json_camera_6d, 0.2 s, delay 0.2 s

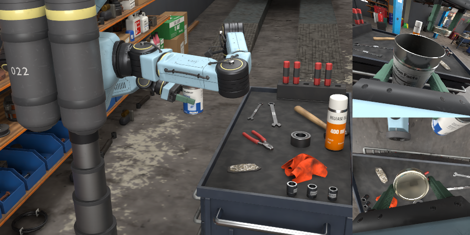R 201 -98 1714, 3 92 38, -1 -38 92, 84. L 72 -78 1871, 93 32 -19, -30 38 -87, 77. Camera 1709, -4 -92 -39
{"right": {"position": [0.201, -0.098, 1.714], "rotation": [-0.999, 0.037, 0.000, -0.014, -0.383, 0.924], "gripper": 0.084}, "left": {"position": [0.072, -0.078, 1.871], "rotation": [0.206, -0.870, -0.449, -0.304, 0.379, -0.874], "gripper": 0.077}}

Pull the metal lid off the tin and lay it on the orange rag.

{"right": {"position": [0.270, -0.043, 1.662], "rotation": [-0.999, 0.043, 0.003, -0.014, -0.384, 0.923], "gripper": 0.074}, "left": {"position": [0.072, -0.078, 1.871], "rotation": [0.204, -0.871, -0.447, -0.304, 0.378, -0.874], "gripper": 0.067}}
